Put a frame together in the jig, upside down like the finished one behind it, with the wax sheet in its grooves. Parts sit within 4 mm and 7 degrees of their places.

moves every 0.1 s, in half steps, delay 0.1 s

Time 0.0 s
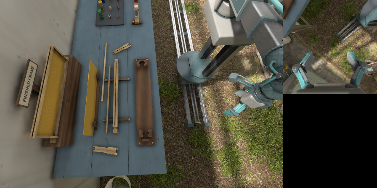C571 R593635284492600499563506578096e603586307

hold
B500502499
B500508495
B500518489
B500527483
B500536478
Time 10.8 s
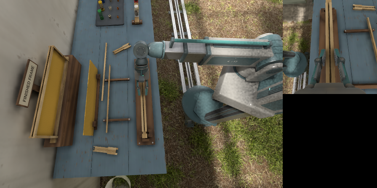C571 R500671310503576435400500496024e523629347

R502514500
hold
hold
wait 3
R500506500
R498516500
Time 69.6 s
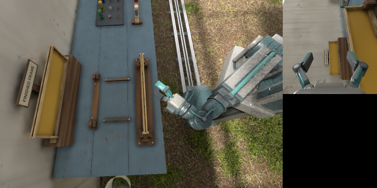C571 R515636304424502565501600499096e577636283

hold
hold
hold
hold
hold
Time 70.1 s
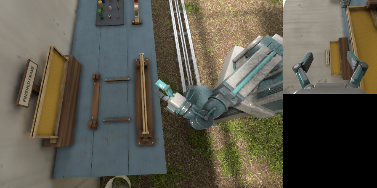C571 R515634304424501565501600500096e577634283

hold
hold
hold
hold
hold
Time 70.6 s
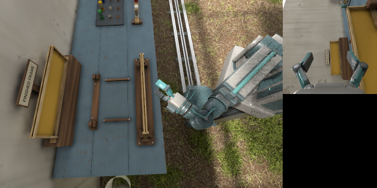C571 R515634304424501565501600500096e577634283

done
